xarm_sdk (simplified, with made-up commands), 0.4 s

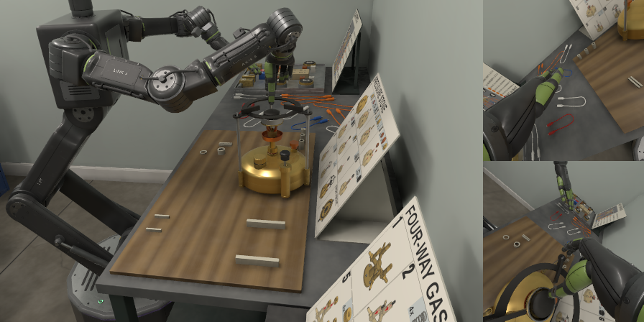R 562 -217 239, -8 3 -100, 5 100 3, 88, tips 15 -5 125, 24 98 125, 6 99 126, -10 40 65, -21 39 60. L 440 140 185, -4 1 -100, -98 20 4, 30, tips 55 -104 74, 27 -144 97, 5 -153 102, -18 -145 97, -40 -123 85. Base. Camera 492 -1297 601, -2 89 -46, 100 -1 -5
right.set_servo_cartesian([562.4, -217.2, 239.1, 178.4, -4.8, 177.2])
right.set_gripper_position(780)
right.move_thumb(15.4, -4.7, 124.6)
right.move_index(24.2, 98.3, 125.1)
right.move_middle(6.1, 98.5, 125.7)
right.move_ring(-9.9, 40.2, 65.3)
right.move_little(-21.1, 38.7, 59.9)
left.set_servo_cartesian([440.0, 140.4, 184.9, 177.4, 0.0, -101.4])
left.set_gripper_position(263)
left.move_thumb(55.3, -103.8, 74.3)
left.move_index(26.9, -143.6, 96.7)
left.move_middle(4.5, -153.3, 102.3)
left.move_ring(-17.5, -145.1, 97.4)
left.move_little(-40.1, -122.6, 84.6)
base.move(0.0, 0.0, 0.0)

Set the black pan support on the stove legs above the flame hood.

right.set_servo_cartesian([559.6, -216.0, 262.4, 178.5, -5.0, 176.2])
right.set_gripper_position(776)
right.move_thumb(15.5, -4.6, 124.7)
right.move_index(24.2, 98.4, 125.0)
right.move_middle(6.1, 98.7, 125.7)
right.move_ring(-10.0, 40.3, 66.0)
right.move_little(-20.7, 38.7, 59.9)
left.set_servo_cartesian([440.0, 140.2, 185.0, 177.4, 0.1, -101.4])
left.set_gripper_position(262)
left.move_thumb(55.0, -104.2, 74.4)
left.move_index(26.9, -142.9, 96.6)
left.move_middle(4.0, -152.5, 102.8)
base.move(0.0, -0.1, 0.0)
